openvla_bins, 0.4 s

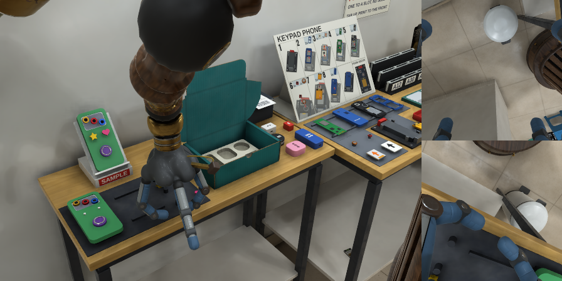R -84 176 1005, 6 91 40, -94 19 -30, 32, tips 0 -26 162, 145 0 159, 0 26 163, -146 0 157. L -501 64 720, 1 85 52, 50 -46 73, 195, tips 0 110 179, 110 0 179, 0 -110 179, -110 0 179. Camera 1552, 0 -85 -52

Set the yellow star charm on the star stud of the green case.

126 127 126 128 128 128 42 128 128 128 128 128 128 128 128 128 129 128 129 128 128 128 128 128 128 255 128 128 128 128 128 128 128 128 128 128 128 128
